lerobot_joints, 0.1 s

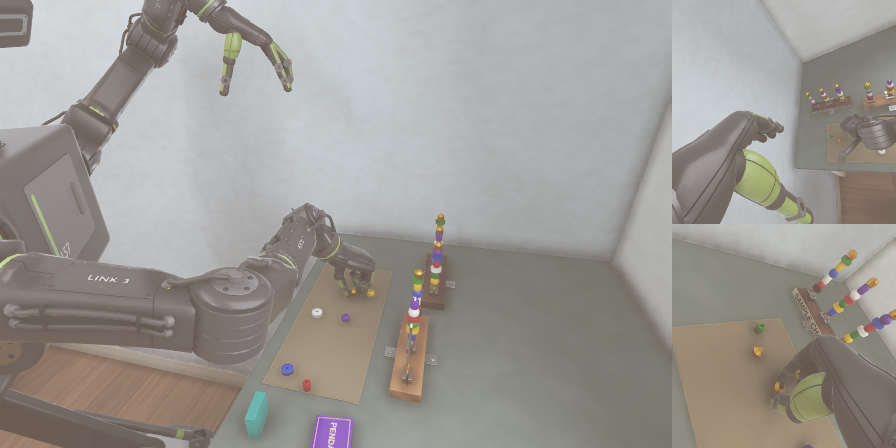R joints 76 12 -91 78 43 -66 67, 576 31 15, 0 0 -100, 99 17 0, 4, tips 15 34 124, 16 61 126, 6 44 70, -10 40 63, -22 40 56. L joints 137 39 -89 101 -81 96 -118, 425 142 438, 0 0 -100, -100 0 0, 96, tips 15 12 123, 21 -106 124, 4 -106 125, -13 -107 122, -28 -104 102. Torso joints 371. Base. Camera 393 -632 544, 19 86 -47, 97 -24 -4
{"right_j1.pos": 75.5, "right_j2.pos": 11.6, "right_j3.pos": -90.5, "right_j4.pos": 78.4, "right_j5.pos": 42.8, "right_j6.pos": -66.2, "right_j7.pos": 66.9, "right_grip.pos": 4, "right_thumb_x.pos": 14.9, "right_thumb_y.pos": 33.7, "right_thumb_z.pos": 124.3, "right_index_x.pos": 15.7, "right_index_y.pos": 61.1, "right_index_z.pos": 125.7, "right_middle_x.pos": 6.4, "right_middle_y.pos": 43.7, "right_middle_z.pos": 69.7, "right_ring_x.pos": -10.2, "right_ring_y.pos": 40.2, "right_ring_z.pos": 62.8, "right_little_x.pos": -21.6, "right_little_y.pos": 40.0, "right_little_z.pos": 56.5, "left_j1.pos": 137.2, "left_j2.pos": 39.3, "left_j3.pos": -89.1, "left_j4.pos": 101.1, "left_j5.pos": -80.9, "left_j6.pos": 95.7, "left_j7.pos": -117.7, "left_grip.pos": 100, "left_thumb_x.pos": 15.0, "left_thumb_y.pos": 12.0, "left_thumb_z.pos": 123.1, "left_index_x.pos": 21.1, "left_index_y.pos": -105.6, "left_index_z.pos": 124.2, "left_middle_x.pos": 4.0, "left_middle_y.pos": -106.2, "left_middle_z.pos": 125.3, "left_ring_x.pos": -12.6, "left_ring_y.pos": -106.9, "left_ring_z.pos": 121.5, "left_little_x.pos": -28.2, "left_little_y.pos": -104.4, "left_little_z.pos": 102.2, "t1.pos": 371.0, "forward.pos": 0.0, "left.pos": 0.0, "turn_left.pos": 0.0}

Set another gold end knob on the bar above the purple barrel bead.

{"right_j1.pos": 77.8, "right_j2.pos": 12.5, "right_j3.pos": -90.5, "right_j4.pos": 80.0, "right_j5.pos": 45.0, "right_j6.pos": -67.4, "right_j7.pos": 66.7, "right_grip.pos": 0, "right_thumb_x.pos": 14.9, "right_thumb_y.pos": 37.6, "right_thumb_z.pos": 123.4, "right_index_x.pos": 16.2, "right_index_y.pos": 57.1, "right_index_z.pos": 124.8, "right_middle_x.pos": 6.3, "right_middle_y.pos": 43.5, "right_middle_z.pos": 70.0, "right_ring_x.pos": -10.2, "right_ring_y.pos": 41.1, "right_ring_z.pos": 61.1, "right_little_x.pos": -21.3, "right_little_y.pos": 40.1, "right_little_z.pos": 56.3, "left_j1.pos": 137.1, "left_j2.pos": 39.4, "left_j3.pos": -89.1, "left_j4.pos": 101.3, "left_j5.pos": -80.9, "left_j6.pos": 95.7, "left_j7.pos": -117.5, "left_grip.pos": 100, "left_thumb_x.pos": 15.0, "left_thumb_y.pos": 11.9, "left_thumb_z.pos": 123.1, "left_index_x.pos": 21.1, "left_index_y.pos": -105.6, "left_index_z.pos": 124.2, "left_middle_x.pos": 4.0, "left_middle_y.pos": -106.2, "left_middle_z.pos": 125.3, "left_ring_x.pos": -12.6, "left_ring_y.pos": -106.9, "left_ring_z.pos": 121.5, "left_little_x.pos": -28.2, "left_little_y.pos": -104.3, "left_little_z.pos": 102.2, "t1.pos": 372.2, "forward.pos": 0.0, "left.pos": 0.0, "turn_left.pos": 0.0}
